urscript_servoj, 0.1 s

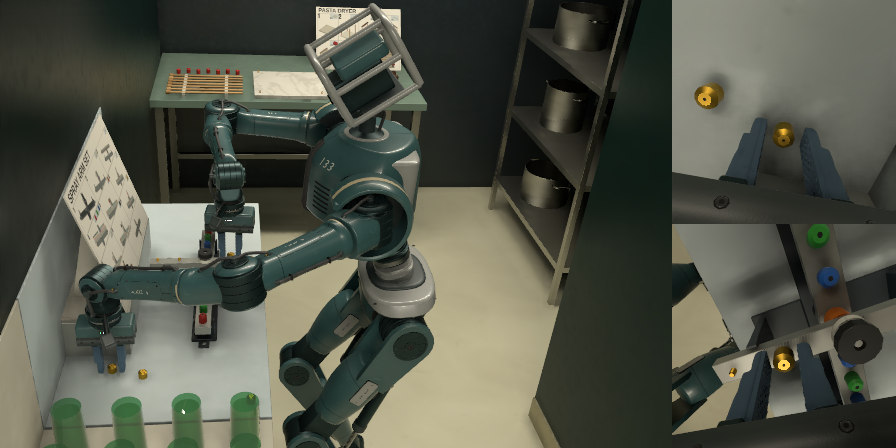R joints 92 14 -93 112 91 -88 -165, 333 10 114, 0 -2 -100, 99 -12 0, 25. L joints 85 36 -101 63 93 -76 -63, 576 281 15, -1 0 -100, 100 1 -1, 31. Torso joints 371. Base. Camera 311 1460 1043, -13 -86 -50, -99 12 6
servoj([1.6065, 0.2500, -1.6173, 1.9606, 1.5952, -1.5385, -2.8855]) # right
rq_move(197) # right
servoj([1.4760, 0.6277, -1.7611, 1.0969, 1.6224, -1.3268, -1.0963]) # left
rq_move(182) # left
set_torso([0.371])
set_base([0.000, 0.000, 0.0000])

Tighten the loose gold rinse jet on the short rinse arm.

servoj([1.6053, 0.2541, -1.6160, 1.9644, 1.5921, -1.5344, -2.8887]) # right
